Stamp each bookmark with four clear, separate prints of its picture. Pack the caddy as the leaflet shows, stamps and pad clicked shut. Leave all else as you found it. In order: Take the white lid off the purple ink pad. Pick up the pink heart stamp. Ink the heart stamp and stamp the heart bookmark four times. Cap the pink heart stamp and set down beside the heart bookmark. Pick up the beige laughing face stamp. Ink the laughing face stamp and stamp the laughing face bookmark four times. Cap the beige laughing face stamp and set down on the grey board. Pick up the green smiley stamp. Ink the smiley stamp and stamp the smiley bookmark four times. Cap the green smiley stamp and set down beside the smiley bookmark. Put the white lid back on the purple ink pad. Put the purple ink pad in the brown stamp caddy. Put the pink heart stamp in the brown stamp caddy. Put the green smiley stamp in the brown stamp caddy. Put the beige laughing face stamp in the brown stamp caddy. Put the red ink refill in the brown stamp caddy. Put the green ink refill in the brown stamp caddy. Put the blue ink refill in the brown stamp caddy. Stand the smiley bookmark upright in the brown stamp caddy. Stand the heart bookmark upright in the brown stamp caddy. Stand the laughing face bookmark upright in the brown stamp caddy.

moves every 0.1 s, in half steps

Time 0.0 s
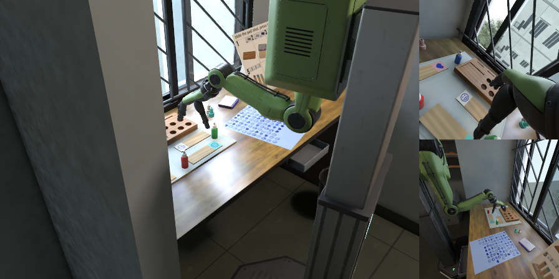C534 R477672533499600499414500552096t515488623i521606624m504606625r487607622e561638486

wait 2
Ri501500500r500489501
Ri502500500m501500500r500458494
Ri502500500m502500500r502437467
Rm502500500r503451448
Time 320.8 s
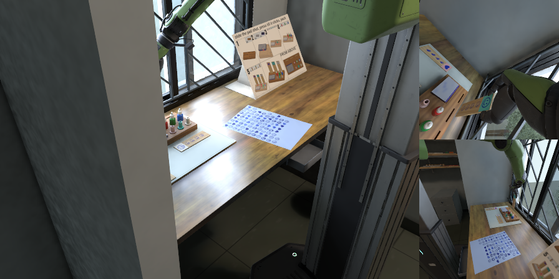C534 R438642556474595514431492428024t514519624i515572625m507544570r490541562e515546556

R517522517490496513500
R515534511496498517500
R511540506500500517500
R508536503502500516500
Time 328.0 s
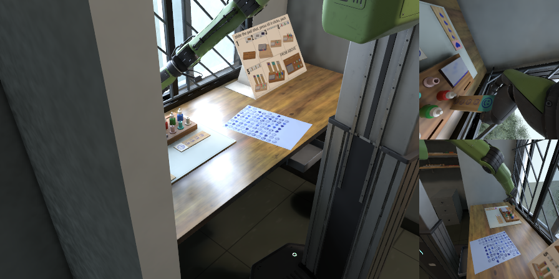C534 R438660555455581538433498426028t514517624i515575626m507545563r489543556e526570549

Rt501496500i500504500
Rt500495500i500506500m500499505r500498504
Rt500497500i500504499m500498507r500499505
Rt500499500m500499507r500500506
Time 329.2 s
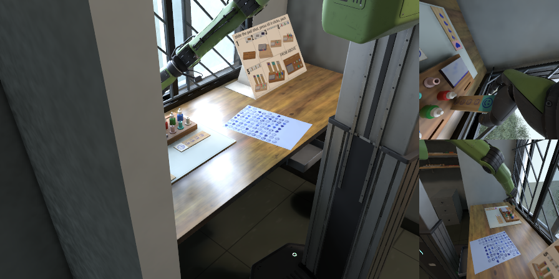C534 R438660555455581538433498426035t515512624i515581625m507544574r490540566e526570549

R523480476491500488500t500504500i500496500
R526482462490500487500t500505500i500495500
R524494447492500490500t500505500i500495500
R513514430497500499500i500498500
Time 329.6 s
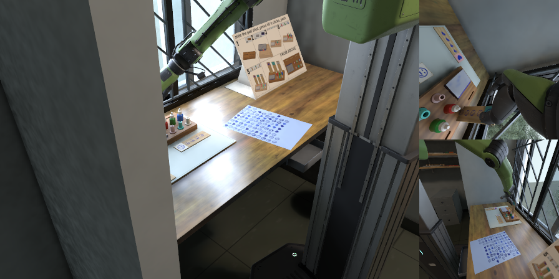C534 R443658546462587532433498426028t515517624i515576625m507544574r490540566e526564553

R503530415505500507500t500507500i500494500m500500498r500500498
R499540406507500508500t500501500i500499500m500499500r500499500
R498540402507500508500t500506499i500494499m500500499r500500499
R498540402t500498500i500502500m500500501r500500501
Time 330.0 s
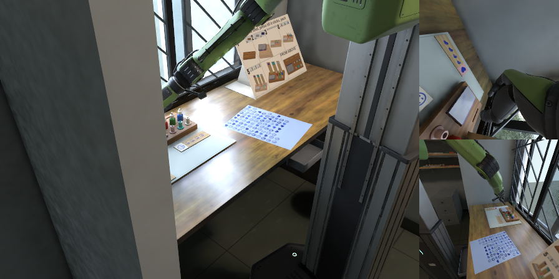C534 R443665530458583536433498426022t515521624i515573625m507543573r490540565e531577546

R496542403503500503500
R493546406
R488550410t500498500
R481558426502500499500
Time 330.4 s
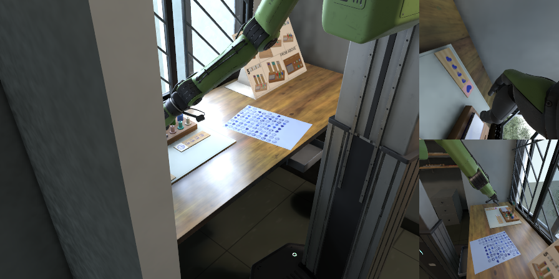C534 R440676509457582538433499426026t515519624i515575625m507544574r490540566e533591530

R477562442
R480554461502500499500
R484538476
R492518490
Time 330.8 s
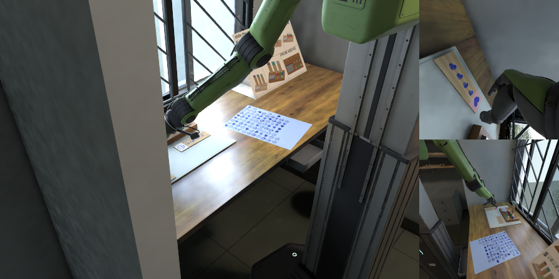C534 R436686502457581539432500426026t515518624i515575625m507544574r490540566e527598515

hold
hold
hold
hold
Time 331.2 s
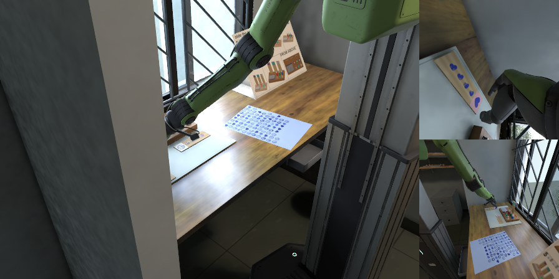C534 R436686502457581539432500426026t515518624i515575625m507544574r490540566e526599514

hold
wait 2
R501500502
hold
hold
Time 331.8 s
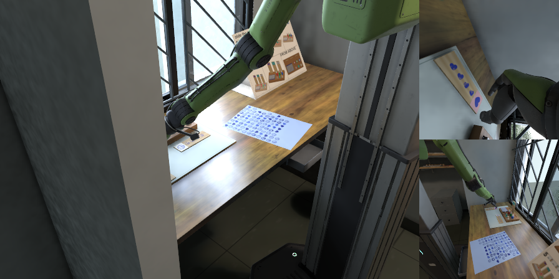C534 R436686502457581539432500426026t515518624i515575625m507544574r490540566e526599514

hold
R500514500500500500500
R499526503499498503500
R498530501
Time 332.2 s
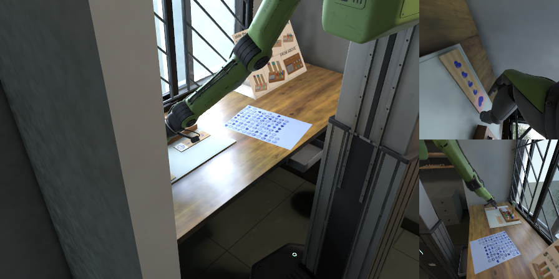C534 R436689502456581539433499426026t515518624i515575625m507544574r490540566e525599511

R498524501
R499514498500500500500
hold
hold
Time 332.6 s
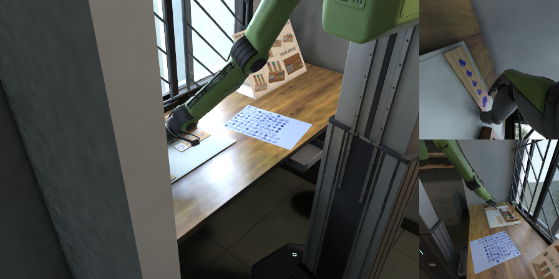C534 R436692502456581539433498426027t515518624i515575625m507544574r490540566e522599508

Rt501504500i500497500
Rt501512500i500489500
hold
Rt501502500i500501500
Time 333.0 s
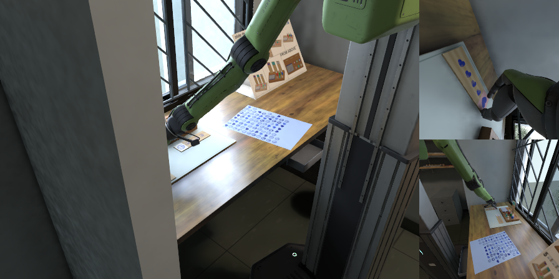C534 R436692502456581539433498426015t514526624i515567625m507544574r490540566e522599508

Rt501505499i500496499m500500499r500500499
Rt502509498i501491498m500500497r500500497
Rt502510498i501489498
Rt502511498i502489498m500500497r500500497
Rm500500497r500500497
Rm500500497
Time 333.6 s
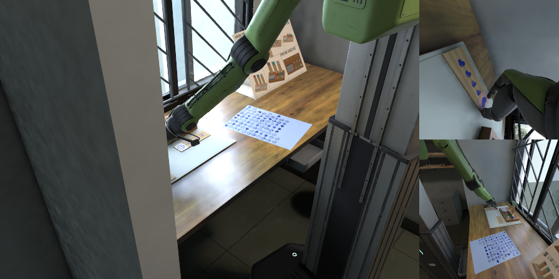C534 R436692502456581538433498426015t514526624i515567625m507544569r490540561e522599508

Rm500500497r500500497
R504504499
R516502487497500497500m500500497r500501497
R532502472496498495500
R542502464495498493500t502511497m500500497r500501498
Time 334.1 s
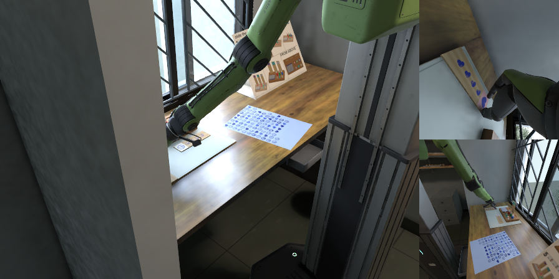C534 R438692500457582537433498426015t514526624i515567625m507544565r490541557e525600509

R545502463494500491500
R545502461493502492500
R545502461493502492500m500501499r500502499
R543502461493500492500
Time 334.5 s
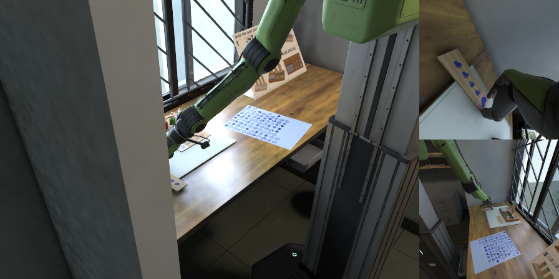C534 R447691492461586533433498426015t514526624i515567626m507544563r490542556e533601511

R545502461494500491500
R545502461495500493500
R545502461493500494500
R543502461493500494500t502509498i501491497
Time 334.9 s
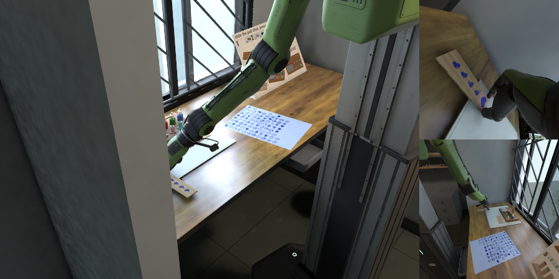C534 R454692486464588530433498426015t514526624i516567626m507545563r490543556e539603511

R541502462495500493500t502510498i501490497
R538502466495500493500t502511497i501489497
R535500469496500495500
R522502480497500497500t503505499i501495499m500499502r500499502
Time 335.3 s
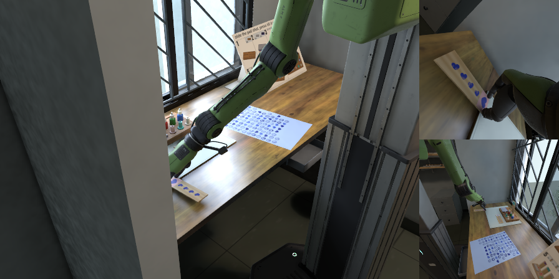C534 R463691477469591527433498426015t513526624i515567625m507545563r490543556e545604510

Rt502494500i500506500m500499506r500497506
Rt502487500i500513500m499499510r500498506
R502502499t502486500i500514500m499500509r500498507
Rt502487500i500510500r500499505
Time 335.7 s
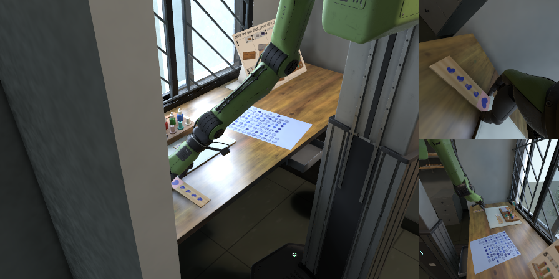C534 R464692477469592526433498426030t515516624i515578625m506543573r490541562e546604510

Rt500495500i500503500
Rt500499500
hold
Rt500501500
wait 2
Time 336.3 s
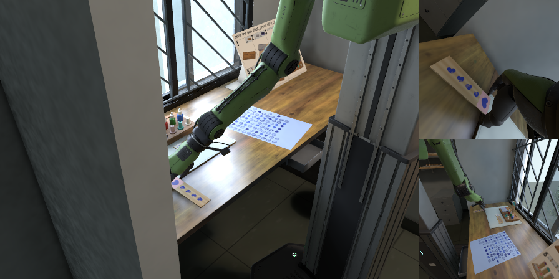C534 R464692477469592526433498426036t515512624i515581625m506544574r490540566e546604510

R503506497501496502500
R509514494503494503500
hold
hold
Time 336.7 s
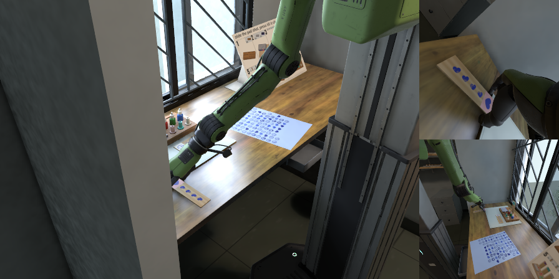C534 R465694476467591526435498424036t515512624i515581625m506544574r490540566e546604509

R499500498500500500500
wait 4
R501502502t500504500i500496500
Rt500512500i500488500
R500500500t500512500i500488500
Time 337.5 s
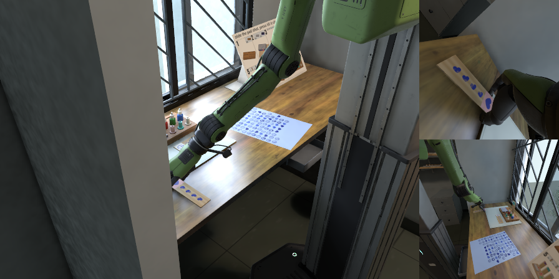C534 R465694476467591526435498424030t515516624i515577625m506544574r490540566e546604509

Rt500511500i500488500
Rt500501500i500497499m500500499
Ri501497499m500500498r500501498
Rm500500497
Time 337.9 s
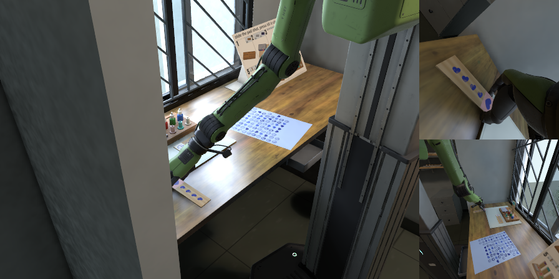C534 R465694476467591526435498424027t515517625i515574625m506544573r490540565e546604509

Rr500501498
hold
hold
R500474500
R500444500
